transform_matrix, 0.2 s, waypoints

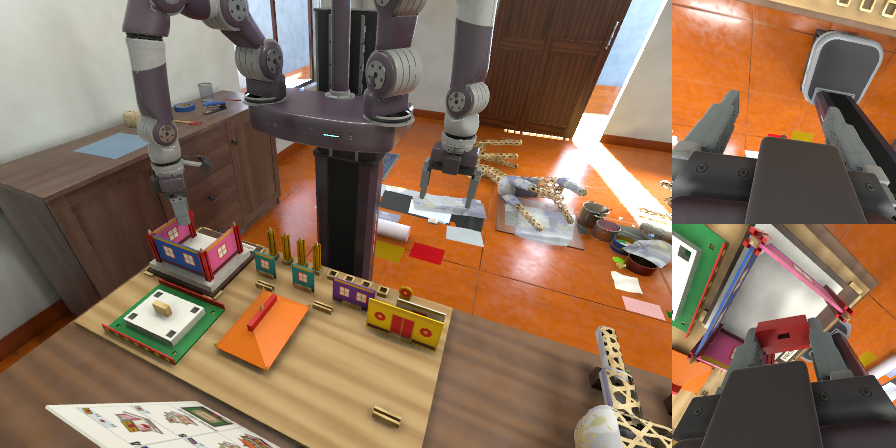R 395 -242 897, 0 0 -100, -68 -73 0, 51. L 165 375 983, 1 1 -100, 0 -100 -1, 94. Base. Camera 895 419 1384, -75 -33 -58, -41 91 1
right matrix: 0.729 -0.685 0.003 0.395 -0.685 -0.729 0.003 -0.242 0.000 -0.004 -1.000 0.897; gripper: 0.051
left matrix: 1.000 -0.001 0.007 0.165 -0.001 -1.000 0.008 0.375 0.007 -0.008 -1.000 0.983; gripper: 0.094
base: 0.000 0.000 0.000

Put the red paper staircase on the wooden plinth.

right matrix: 0.885 -0.465 0.002 0.363 -0.465 -0.885 0.003 -0.229 0.000 -0.004 -1.000 0.881; gripper: 0.048
left matrix: 1.000 -0.001 0.008 0.165 -0.001 -1.000 0.008 0.375 0.008 -0.008 -1.000 0.983
